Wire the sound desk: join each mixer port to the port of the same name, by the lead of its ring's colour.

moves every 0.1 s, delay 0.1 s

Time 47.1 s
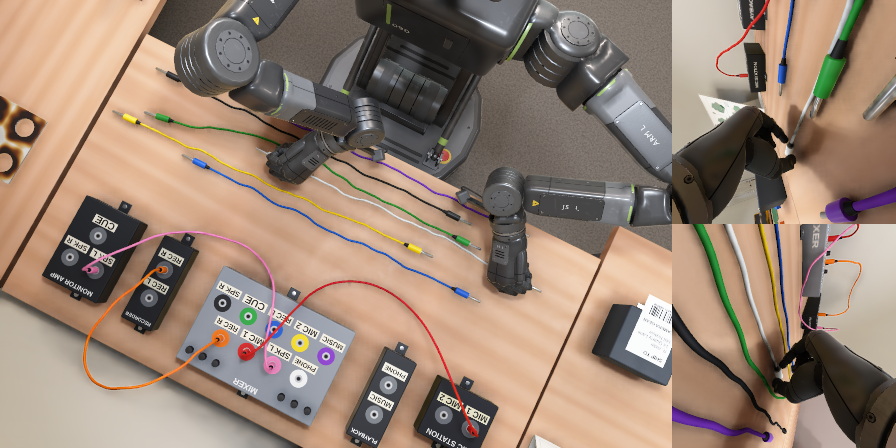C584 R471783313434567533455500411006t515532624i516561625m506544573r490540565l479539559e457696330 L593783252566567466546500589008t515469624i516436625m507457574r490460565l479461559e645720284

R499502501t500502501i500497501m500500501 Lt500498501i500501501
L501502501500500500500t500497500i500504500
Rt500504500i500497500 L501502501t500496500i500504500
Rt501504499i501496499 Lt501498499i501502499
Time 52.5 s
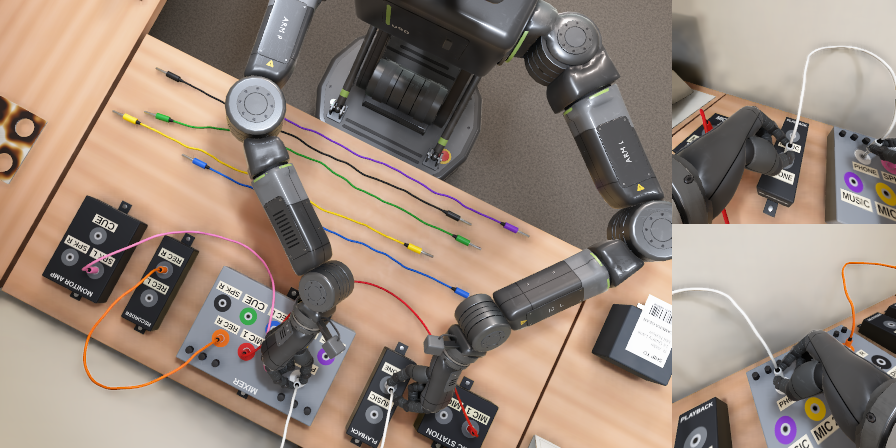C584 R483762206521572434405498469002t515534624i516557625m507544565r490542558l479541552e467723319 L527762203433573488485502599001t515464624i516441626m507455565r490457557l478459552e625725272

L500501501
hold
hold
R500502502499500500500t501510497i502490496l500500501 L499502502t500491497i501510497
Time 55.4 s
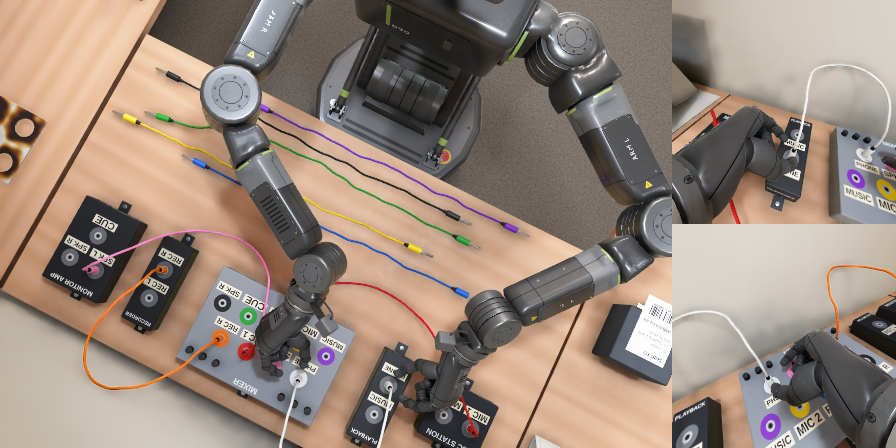C584 R479757214520571432405497469018t514523625i515568625m506544578r490540566l479539560e455719325 L532758205433573488485503599015t516474625i515432626m506456572r490460562l479461557e630724274

R475453557516492512500m501499496 L518467526497505480500m500500501r500500502l500500502e508475506
R473460560519491515500m501498495 L516473528496507477500r500500502
R472465563521491517500 L514476529496508475500m500500501r500500502
R470471565522490518500 L514481531496508474500
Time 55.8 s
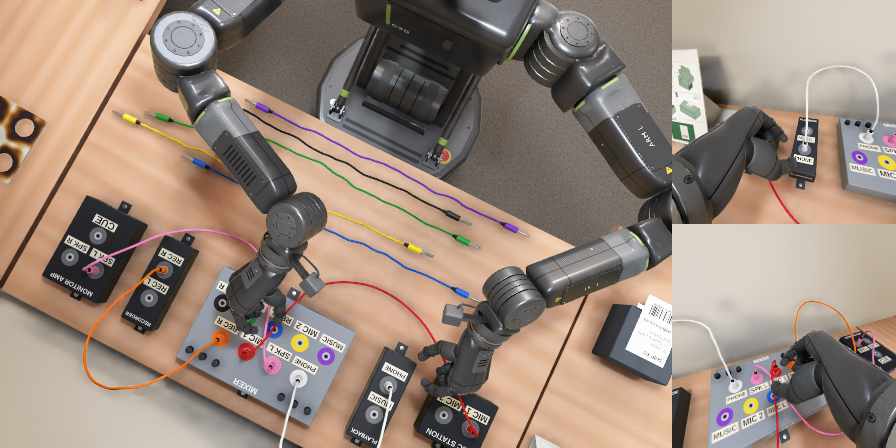C584 R469739236514584447409489459016t515525625i515568625m506544576r490540566l479539560e441704338 L540745215451587489493509599015t515474625i515432626m507457574r490460565l479461559e634715277

R470476567523490518500 L513484533496508473500
R469482568523490518500 L512488535496507473500
R469486568523490518500 L511492535495507472500e490480500
R469491568523490518500 L511496535495508473500e488480500
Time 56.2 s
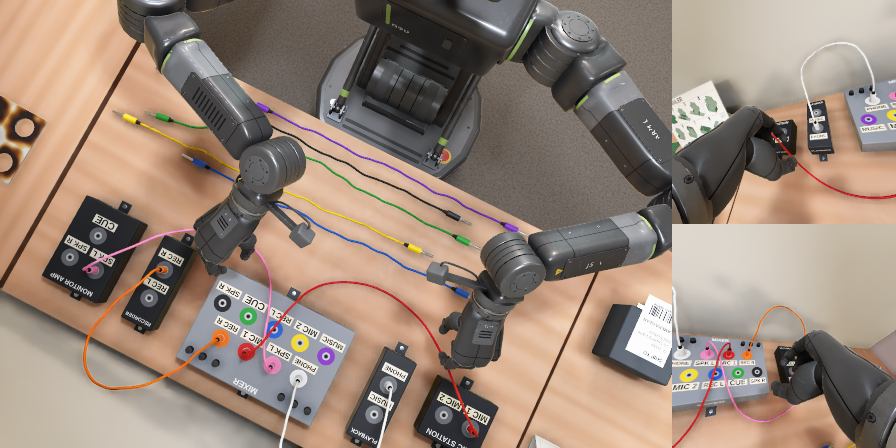C584 R457730262496596474419482444015t515525625i515568625m507543575r490540566l479539560e432693353 L546739227483598488508514599015t515474625i515432626m506457574r490460566l479461560e633708278

R468496569524490518500 L511500535496508472500
R469503569523490518500 L511504536496508473500
R469509568523490518500 L510508535496507473500
R470516567522491518500 L510513535496507474500
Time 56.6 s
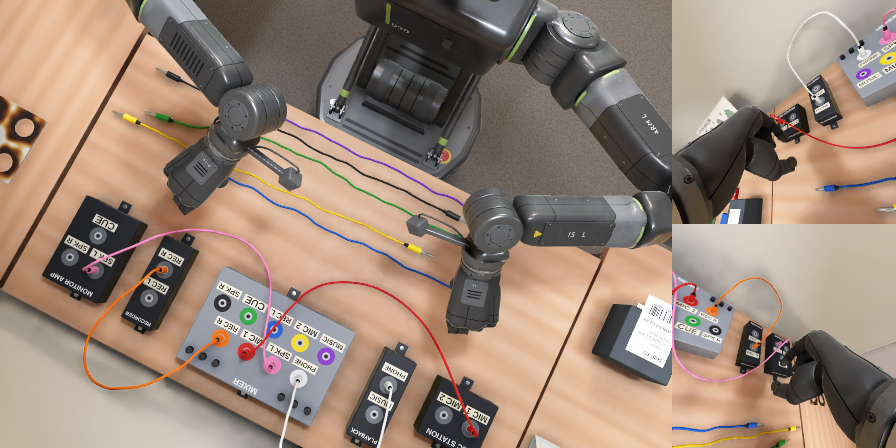C584 R443729288474597500432482428015t515525625i515568625m507543575r490540566l479539560e425690370 L552739240518597482524514596015t515474625i515432626m506457574r490460566l479461560e628701277

R470522566522491517500e486510543 L510518534496507475500e478487496
R472531563521491516500e486515542 L510525533496507476500e475481499
R474540558520492515500 L510531531496507477500e469478499
R478551551518493514500 L509539527497506479500e461478499
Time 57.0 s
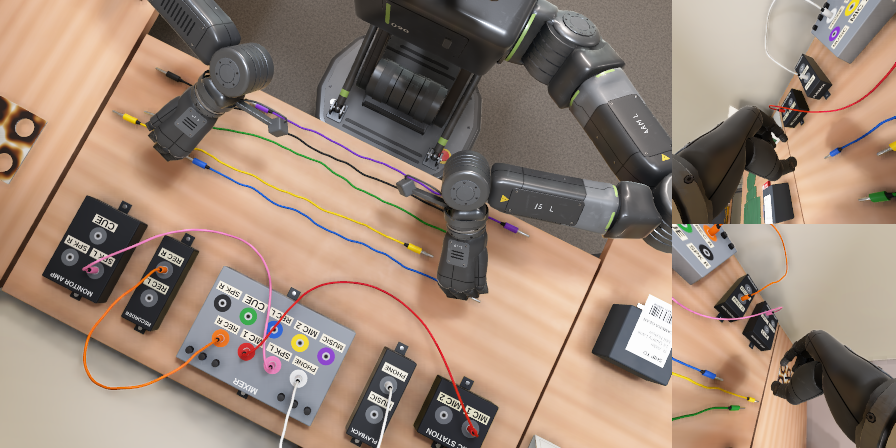C584 R430737314451585521446489417015t515525625i515568625m507543575r490540566l479539560e419693387 L557745253547584474536509593015t515474625i515432626m506457574r490460566l479461560e621696276

R482559542515493512500 L507544522498505481500e456487495
R487560530511495509500 L505544515498503486500e458502491
R493556520507497505500 L504543510499502492500e468517488
R497544510 L503535506e480519490
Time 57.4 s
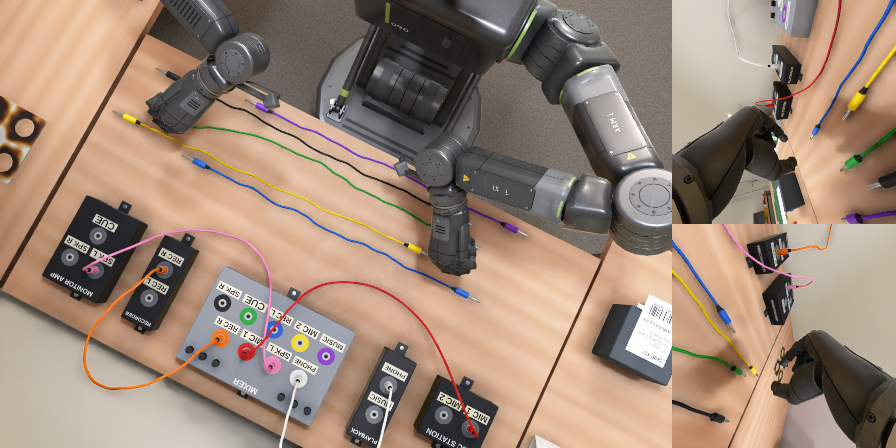C584 R421758331435570532455498411015t515525625i515568625m507543575r490540566l479539560e414705396 L560761262565568467544501590015t515474625i515432626m506457574r490460566l479461560e605691274

R500529504501500501500 L503523503e490513494
R501517502 L502513502
hold
hold
